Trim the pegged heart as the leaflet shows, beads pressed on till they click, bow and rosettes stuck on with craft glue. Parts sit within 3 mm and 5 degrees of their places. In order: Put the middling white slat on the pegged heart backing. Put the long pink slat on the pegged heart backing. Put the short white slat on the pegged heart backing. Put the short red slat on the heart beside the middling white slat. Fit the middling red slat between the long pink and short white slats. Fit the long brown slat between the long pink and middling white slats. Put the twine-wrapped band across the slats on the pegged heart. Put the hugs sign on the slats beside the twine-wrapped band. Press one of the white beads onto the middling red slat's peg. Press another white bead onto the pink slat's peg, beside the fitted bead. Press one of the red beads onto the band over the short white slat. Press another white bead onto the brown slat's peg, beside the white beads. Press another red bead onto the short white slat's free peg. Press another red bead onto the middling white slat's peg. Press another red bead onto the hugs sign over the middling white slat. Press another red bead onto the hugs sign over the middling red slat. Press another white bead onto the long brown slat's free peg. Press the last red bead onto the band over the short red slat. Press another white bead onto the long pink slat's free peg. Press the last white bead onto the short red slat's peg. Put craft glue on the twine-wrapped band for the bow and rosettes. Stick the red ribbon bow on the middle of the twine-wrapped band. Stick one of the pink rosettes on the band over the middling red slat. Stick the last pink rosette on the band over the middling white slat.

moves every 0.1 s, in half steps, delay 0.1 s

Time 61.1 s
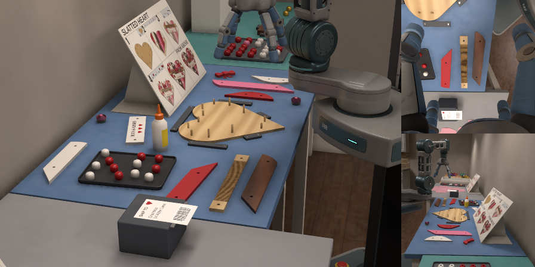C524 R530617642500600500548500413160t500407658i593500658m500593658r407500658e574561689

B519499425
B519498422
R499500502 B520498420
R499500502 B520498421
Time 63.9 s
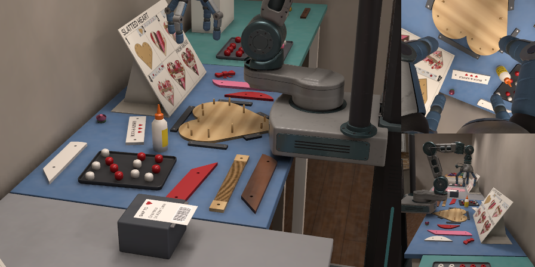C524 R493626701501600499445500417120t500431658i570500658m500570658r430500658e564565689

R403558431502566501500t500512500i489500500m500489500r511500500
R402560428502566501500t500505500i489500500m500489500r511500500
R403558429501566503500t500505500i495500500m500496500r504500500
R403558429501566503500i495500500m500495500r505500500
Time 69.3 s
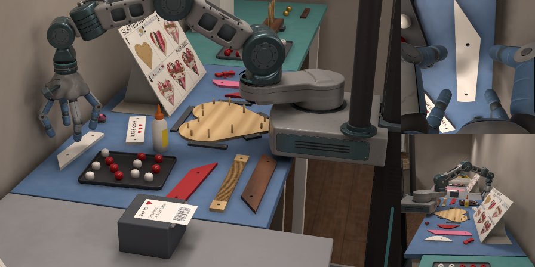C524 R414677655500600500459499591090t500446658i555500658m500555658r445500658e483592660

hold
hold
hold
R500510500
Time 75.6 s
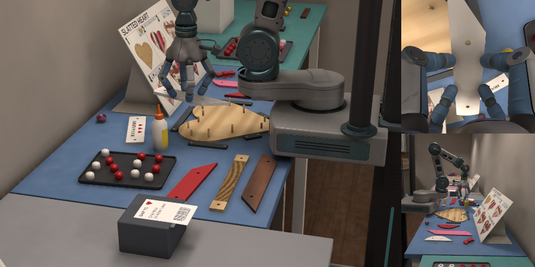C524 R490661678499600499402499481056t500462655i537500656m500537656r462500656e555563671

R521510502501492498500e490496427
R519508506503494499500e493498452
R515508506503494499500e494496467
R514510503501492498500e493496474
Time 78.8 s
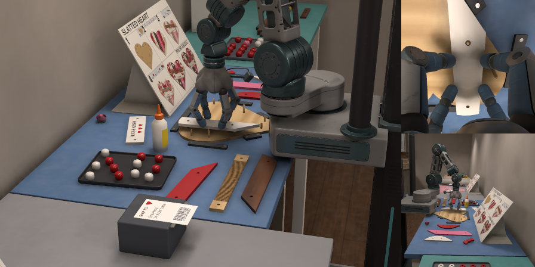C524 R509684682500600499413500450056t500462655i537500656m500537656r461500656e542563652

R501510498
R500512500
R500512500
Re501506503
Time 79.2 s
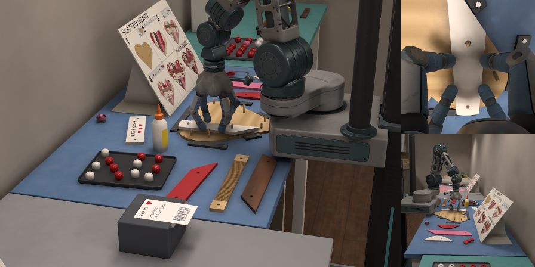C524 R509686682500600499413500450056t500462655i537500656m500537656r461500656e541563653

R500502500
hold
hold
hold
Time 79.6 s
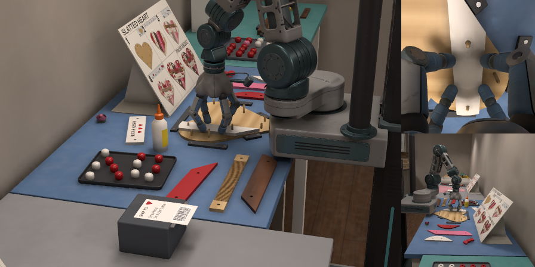C524 R509687682500600499413500450057t500462655i537500656m500537656r461500656e541564653

Rt500523491i465500483m500465483r536500483
Rt500512496i479500492m500479492r522500492
Rt500497501i501500500m500501500r500500499
Rt500489502i512500501m500512501r489500501
Rt500487502i514500501m500514501r487500501
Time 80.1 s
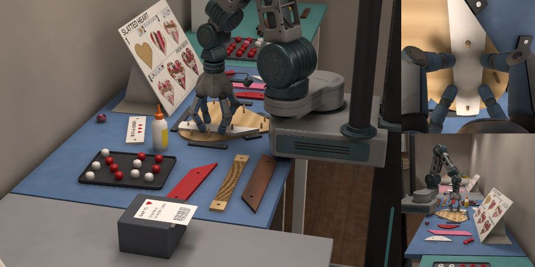C524 R509687682500600499413500450057t500462655i538500656m500537656r461500656e541564653

Ri513500502m500515502r486500502
Rt500497500i505500501m500506501r494500501
Rm500501500r499500500
R500494500r502500500
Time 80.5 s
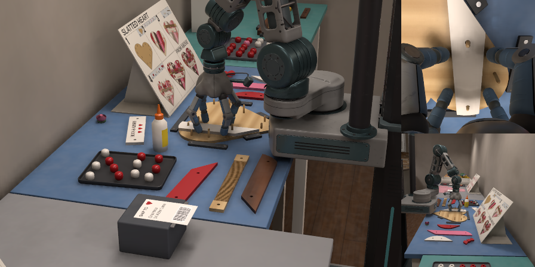C524 R509687682500600499413500450083t500449657i550500658m500551658r449500658e541564653

R500484500
R500464504t500496500i504500500m500504500r496500500e530496480
R500440515e541492473
R504432538i504500500r496500500e530492484
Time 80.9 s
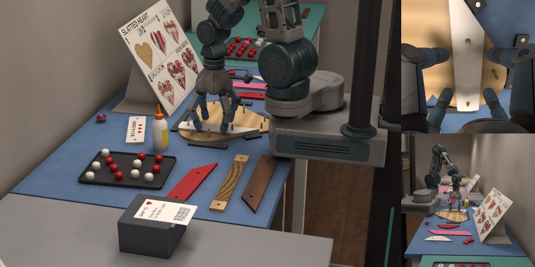C524 R509683682500600499413500450082t500449657i550500658m500551657r450500657e544564651

R502454582
R502482619
R503496637
R505500638
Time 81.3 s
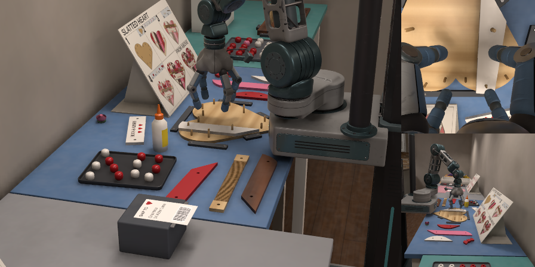C524 R509674697500600499413500450089t500446657i554500658m500554657r446500657e544563654

R504500635
R504500635
R503500637
R504500635502502501500
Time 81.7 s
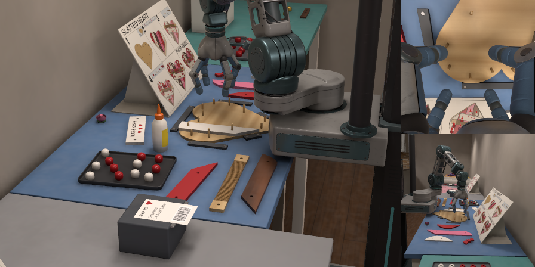C524 R510673726500600499413500450089t500446657i554500658m500554657r446500657e535567673

R504502635
R506502636e482538598
R506500636e485540597
R504500629e487540596
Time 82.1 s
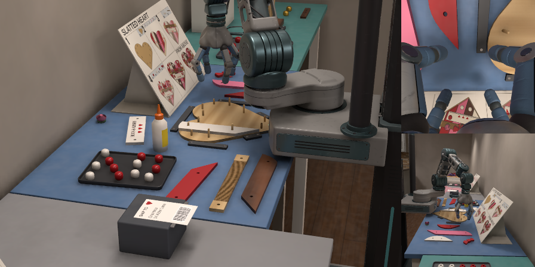C524 R511674754500600499413500451089t500446657i554500658m500554657r446500657e530574695

R503500616e490536589
R502500591e495530567
R502500561504500501500
R499502534
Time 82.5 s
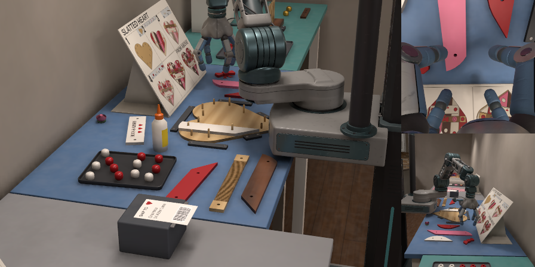C524 R512673778500600499413500451089t500446657i554500658m500554657r446500657e527582714

R499500514
hold
hold
hold
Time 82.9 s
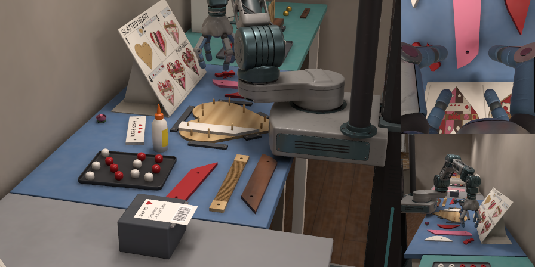C524 R512674783500600500413500451089t500446657i554500658m500554657r446500657e527583717

B497500500
B487500500
R503498499 B471500500
B459500500
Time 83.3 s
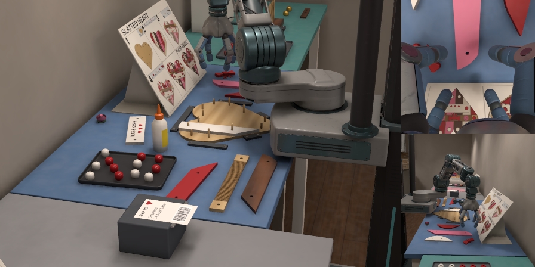C524 R514674782500600500413500451089t500446657i554500658m500554657r446500657e530583716

B454500500
B457500500
B468500500
B484500500
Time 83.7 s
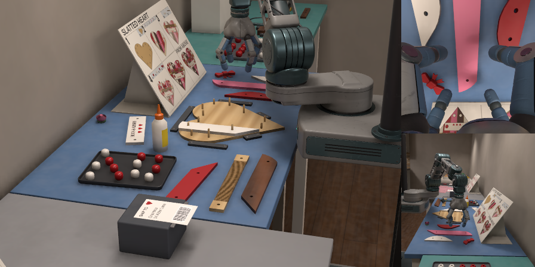C524 R533673777500600500413500451089t500446657i554500658m500554657r446500657e547583711

hold
hold
hold
hold
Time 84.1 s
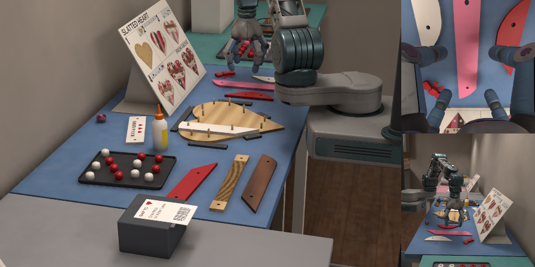C524 R536674776500600500413500451089t500446657i554500658m500554657r446500657e551583710

hold
R500510500
R500524500
R499544502
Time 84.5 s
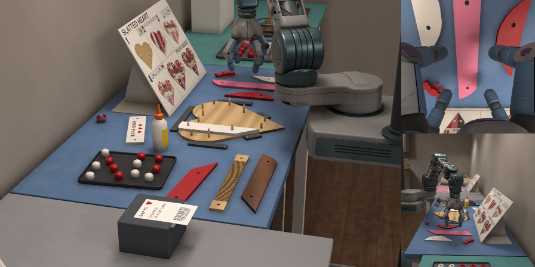C524 R536674776500600500413500451089t500446657i554500658m500554657r446500657e551583710

R499558502
R501558503
R501550503t500505500i495500500m500495500r505500500
R499536502t500507500i489500499m500489499r511500499
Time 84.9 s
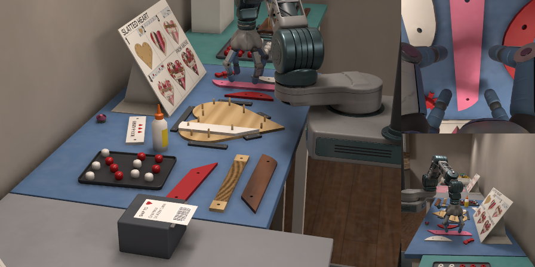C524 R536685777500600500413500451089t500446657i554500658m500554657r446500657e551587714

R500524500t500504500i496500500m500496500r504500500
R500510500t500508499i487500498m500487498r513500498
Rt500499500i502500500m500502500r498500500
hold
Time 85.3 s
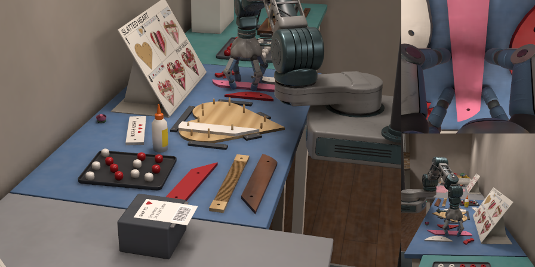C524 R536690777500600500413500451075t500452657i547500657m500547657r454500657e550590716

Ri505500501m500505501r495500501
hold
Rt500504500i496500500m500496500r504500500
Ri495500500m500495500r505500500
R501500498t500505500i495500500r505500500
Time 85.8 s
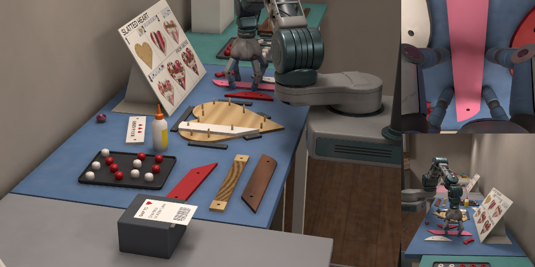C524 R536690777500600500413500451078t500451657i549500658m500549657r451500658e550590716

Rt500505500i495500500m500495500r505500500
Rt500505499i492500498m500492498r508500498
Rt500515495i476500492m500476492r524500492
Rt500525491i461500483m500462484r538500484
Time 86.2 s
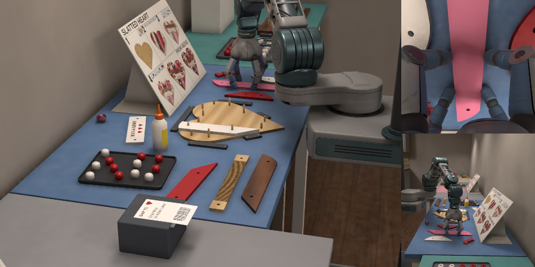C524 R536690777500600500413500451069t500456657i544500657m500544657r456500657e550589715

Rt500525491i461500482m500462483r539500483
Rt500523492i464500484m500464484r536500484
Rt500523491i463500483m500463483r537500483
Rt500524491i462500482m500463482r538500482
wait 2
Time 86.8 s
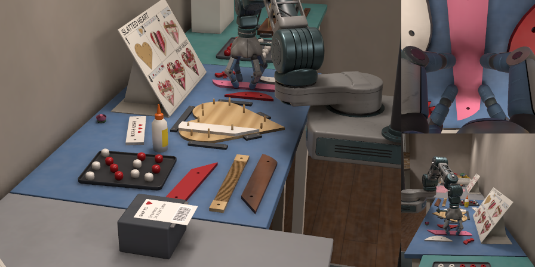C524 R536690777500600500413500451057t500462655i537500656m500538656r462500656e550589715

R500496500
R500480500
R497454492
R494434476
R487438441
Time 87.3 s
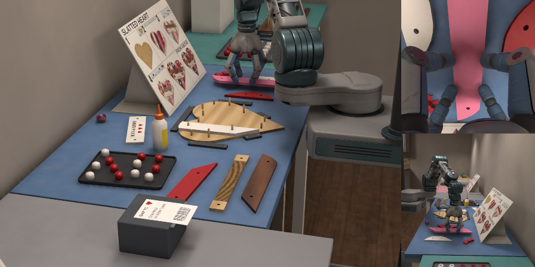C524 R536683775500600500413500451057t500462656i537500656m500538656r462500656e551587713

R480452406
R475464385498500499500
R475470380e508466400
R475478380
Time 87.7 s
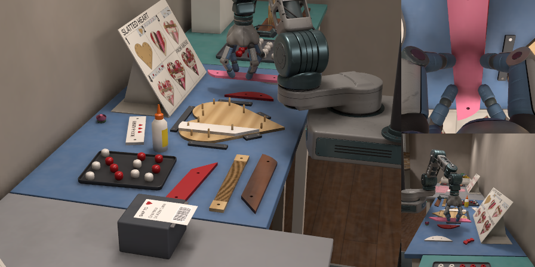C524 R532674756500600500413500451057t500462656i537500656m500538656r462500656e551577697

R474486377
R474496377
R473506379
R473512379
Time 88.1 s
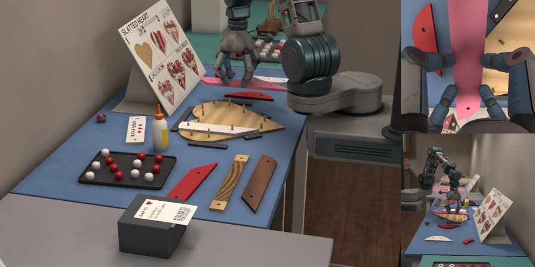C524 R526672730500600500413500451057t500462656i537500656m500538656r462500656e554571677

R474518382
R479526401
R486532428
R491532462
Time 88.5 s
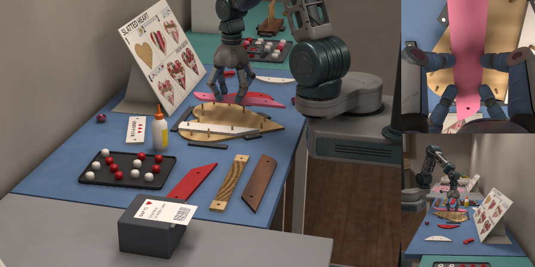C524 R521676708500600500413500451057t500462656i537500656m500538656r462500656e556568663

R496526488
R500516500
hold
R500500500
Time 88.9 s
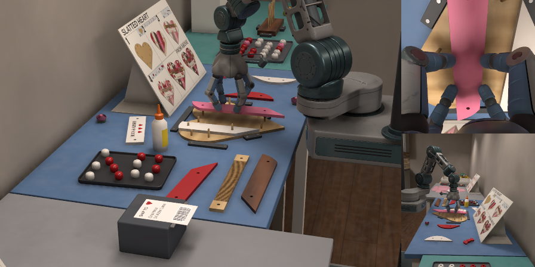C524 R520681705500600500413500451057t500462656i537500656m500538656r462500656e554569662

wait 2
R500502500
R499506502
R499510502
R499510502
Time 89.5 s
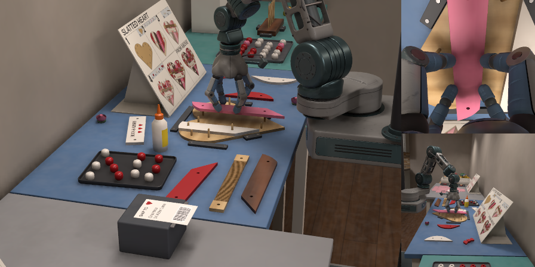C524 R520682705500600500413500451057t500462656i537500656m500538656r462500656e554569663

R500510500
R500510500
R500512500
R500512500
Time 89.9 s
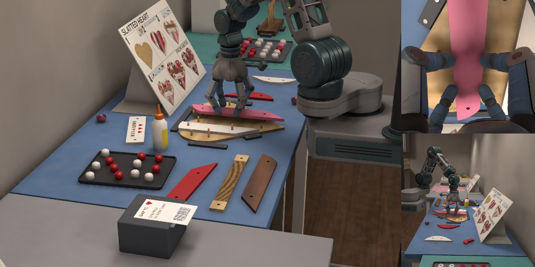C524 R520684705500600500413500451057t500462656i537500656m500538656r462500656e553570664

R500512500
R500510500
R500510500
hold
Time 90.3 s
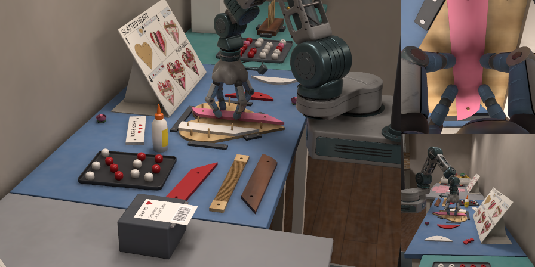C524 R520686705500600500413500451057t500462656i537500656m500538656r462500656e552570665

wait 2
R500500500t500522492i465500484m500465484r535500484
Rt500510497i481500493m500481493r520500493
Rt500495501i502500500m500502500r498500500
Rt500489502i512500501m500512501r489500501
Rt500487502i514500501m500514501r487500501
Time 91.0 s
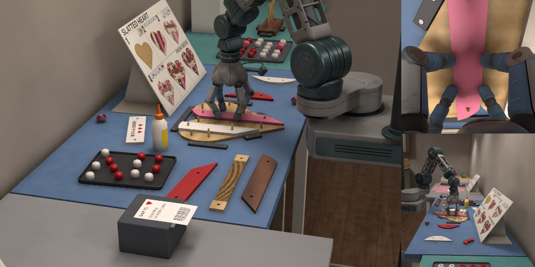C524 R520687705500600500413500451057t500461656i538500656m500538656r462500656e552571666

Ri514500501r487500501
Rt500497500i506500501m500505501r495500501
Ri501500501
R500494500t500501500i499500500
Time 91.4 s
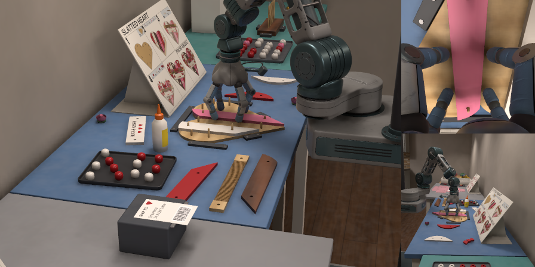C524 R520687705500600500413500451082t500449658i551500657m500550657r449500657e552571666

R500484500m500499500r501500500
R501464503e516492483
R501440507e526488472
R513432527t500495500i505500500m500504500r496500500e524486484
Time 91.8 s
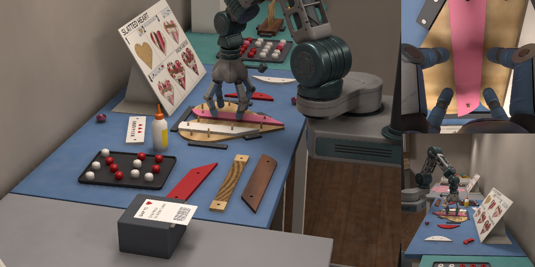C524 R520683705500600500413500451081t500450658i550500657m500550658r450500657e554570664

R531448562
R546476596t500496500i504500500m500504500r496500500
R554494614
R557504615
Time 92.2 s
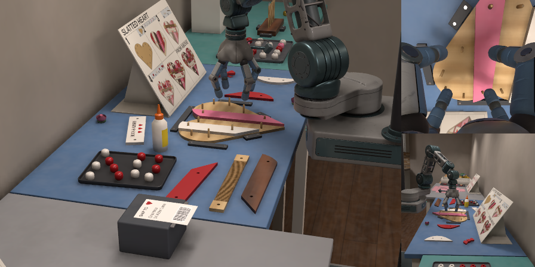C524 R526673717500600500413500451089t500446658i554500657m500553657r447500657e557568665

R557508615
R556508617
R556506617
R557506615e507532585
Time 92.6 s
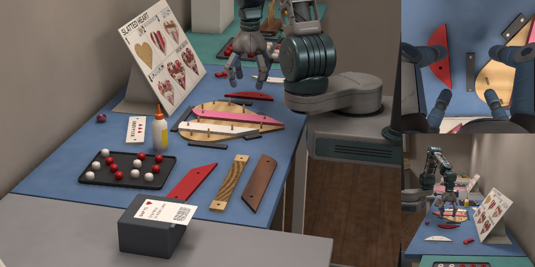C524 R538674741500600499413499451089t500446658i554500657m500554657r446500657e556571683

R557508615
R557508615
R555508617
R551506609
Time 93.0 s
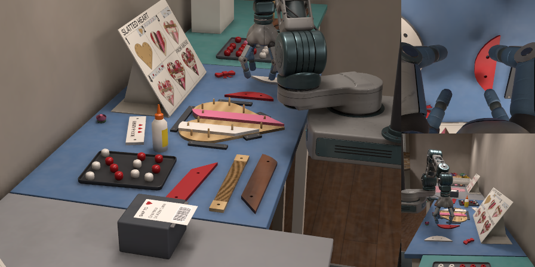C524 R550675765500600499413499451089t500446658i554500657m500554657r446500657e558578702

R546504594
R536504572
R524504548
R513502527
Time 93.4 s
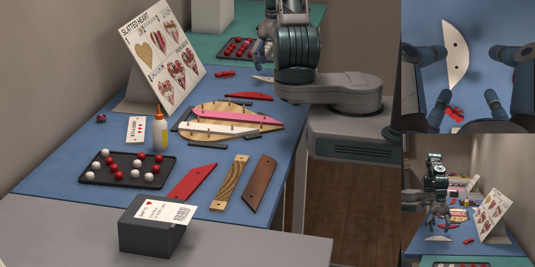C524 R560676785500600499413499451089t500446658i554500657m500554657r446500657e561585719

hold
hold
hold
R500514500
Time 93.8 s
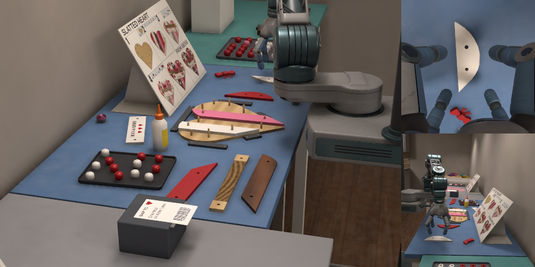C524 R561677788500600499413500451089t500446658i554500657m500554657r446500657e562586721

R501532503e500518506
R501550503e499530513
R501558503t500505500i495500500m500495500r505500500
R502550501
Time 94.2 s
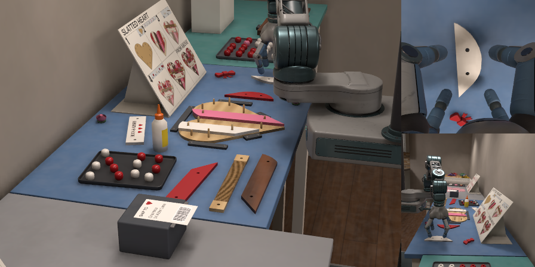C524 R562683789500600499413500451089t500446658i554500657m500554657r446500657e562589723

R502532501t500505500i495500500
R500514500t500506499i491500499m500491499r509500499
Rt500501500i499500500m500499500r501500500
hold
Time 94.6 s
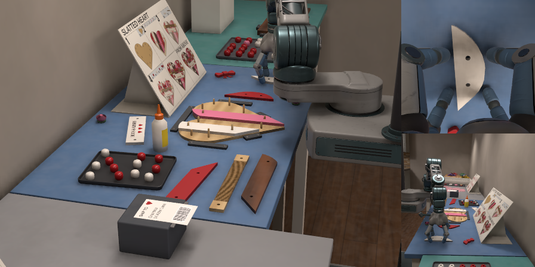C524 R562690789500600499413500451078t500451657i549500657m500549657r451500657e562592725

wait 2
Rt500505500i495500500m500495500r505500500
Ri495500500m500495500r505500500
Rt500505500m500495500r505500500
Rt500505500i495500500m500495500r505500500
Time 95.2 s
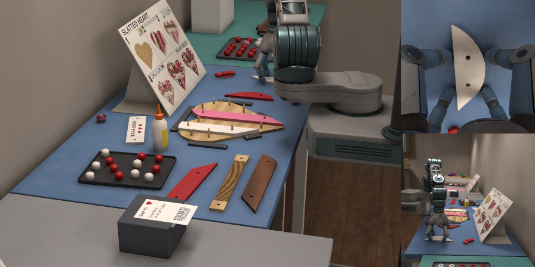C524 R562690789500600500413500451072t500455658i546500657m500546657r455500657e562592725

Rt500505500i495500500m500495500r505500500
Rt500505500i495500500m500495500r505500500
Rt500501500i499500500m500499500r501500500
Rt500510496i484500495m500484495r516500495
Rt500521492i468500487m500468487r531500487
Rt500528488i458500479m500458479r540500480
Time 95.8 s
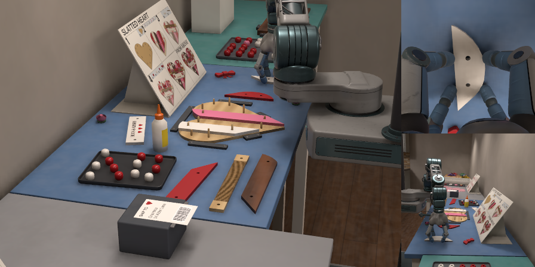C524 R562690789500600500413500451062t500460657i542500658m500541658r460500657e562592725

R501506498500500500500t500521491i467500484m500467484r532500484
Ri465500483m500466483
Rt500522491i464500483m500465482r534500483
Rt500523490i463500482m500464481r535500482
hold
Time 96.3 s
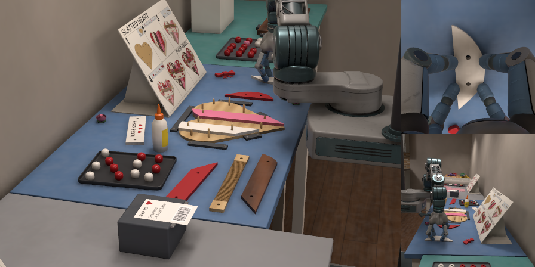C524 R562689789500600500413500451050t500466655i536500656m500535656r467500655e562592725

R501504498
R501494498
R499480497500502500500
R492454493500514500500
R484442481500528500500
